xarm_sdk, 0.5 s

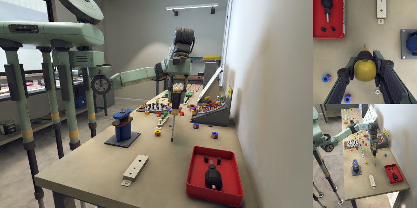R 607 -333 179, -11 -31 -94, -94 34 0, 31. Base. Camera 509 -975 331, 3 96 -26, 100 -3 1
arm.set_servo_cartesian([607.3, -332.9, 178.7, 179.9, -19.4, -110.0])
arm.set_gripper_position(218)
base.move(0.0, 0.0, 0.0)

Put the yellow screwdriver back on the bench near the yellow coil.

arm.set_servo_cartesian([611.9, -335.4, 155.8, 180.0, -23.9, -109.9])
arm.set_gripper_position(191)
base.move(0.0, -0.1, 0.0)
